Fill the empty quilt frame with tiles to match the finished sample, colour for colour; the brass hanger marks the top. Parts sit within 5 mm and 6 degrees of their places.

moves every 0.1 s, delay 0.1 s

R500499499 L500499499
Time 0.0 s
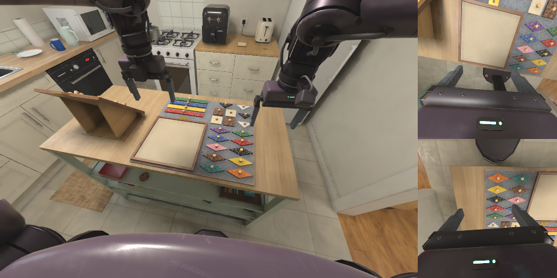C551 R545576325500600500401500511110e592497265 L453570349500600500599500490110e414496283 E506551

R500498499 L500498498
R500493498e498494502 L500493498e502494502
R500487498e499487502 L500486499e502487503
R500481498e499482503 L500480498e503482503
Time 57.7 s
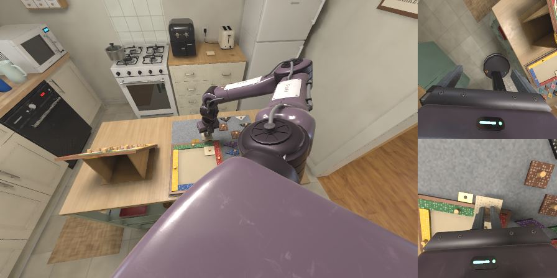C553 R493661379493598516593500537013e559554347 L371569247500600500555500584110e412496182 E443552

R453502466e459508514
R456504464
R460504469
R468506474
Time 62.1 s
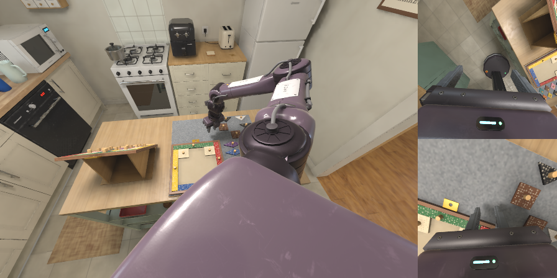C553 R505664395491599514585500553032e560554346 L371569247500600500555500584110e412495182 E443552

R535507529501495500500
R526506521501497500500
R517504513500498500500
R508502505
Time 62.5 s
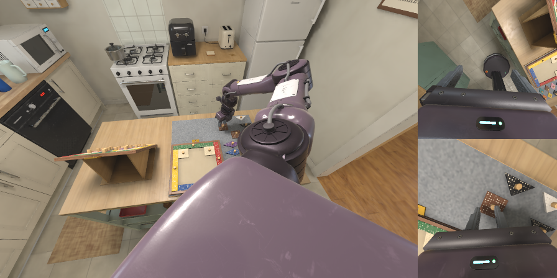C553 R521667409490599514581500559032e559555346 L371569247500600500555500584110e412495181 E443552

R503500500
hold
hold
R500507498
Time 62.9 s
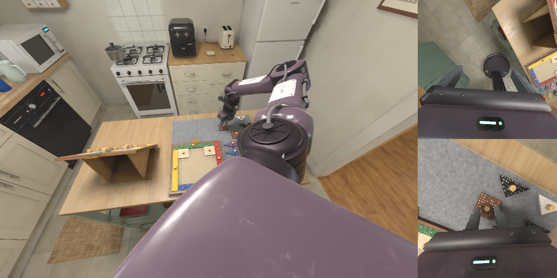C553 R523668411490599513580500560032e559555346 L371569247500600500555500584110e412496182 E443552

R500515498501500500476
R499513499
R500506499
hold
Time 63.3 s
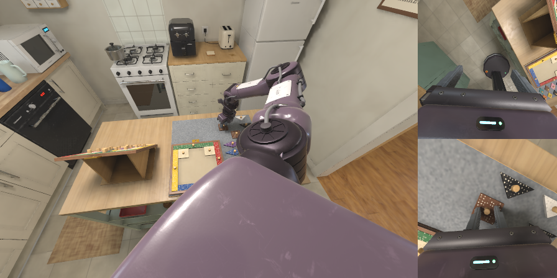C553 R523673411490598514580500560022e557557347 L371569247500600500555500584110e412495182 E443552

hold
hold
hold
hold
hold
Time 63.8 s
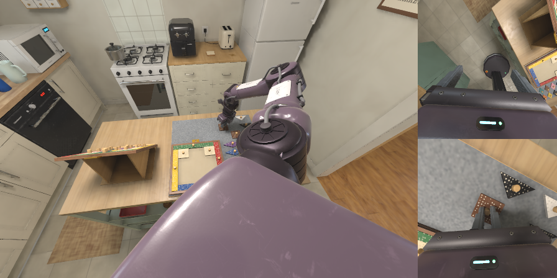C553 R523673411490598514580500560013e556557347 L371569247500600500555500584110e412496182 E443552

hold
hold
hold
R500498498
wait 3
R500483498
R499468496
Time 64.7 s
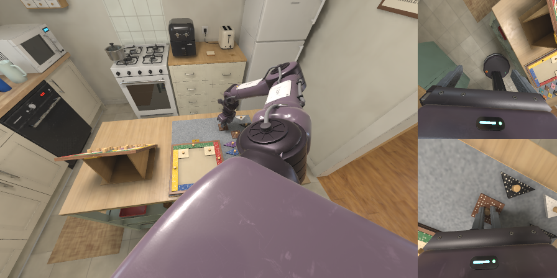C553 R522673410490598514580500560013e557557347 L371569247500600500555500584110e412496182 E443552

R491472482
R481485465
R472491454
R467493448
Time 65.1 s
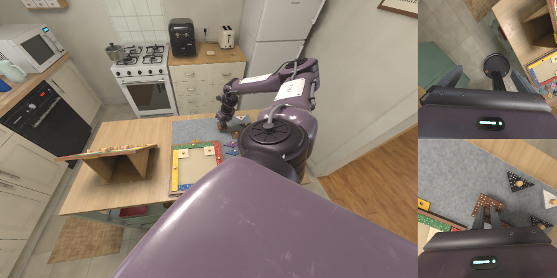C553 R518663403490598514580500560013e564552344 L371569246500600500555500584110e411496181 E443552

R467494444
R467495444
R467496444
R467498444
